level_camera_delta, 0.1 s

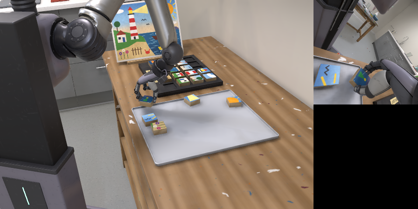R -63 554 987, 0 100 0, -92 0 40, 38, tips 13 15 104, 20 65 105, 5 65 105, -8 34 51. Base. Camera 610, -3 51 86, 100 5 0

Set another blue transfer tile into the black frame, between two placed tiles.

R512479556501514498485t501513498i500492499m500492498r500500498
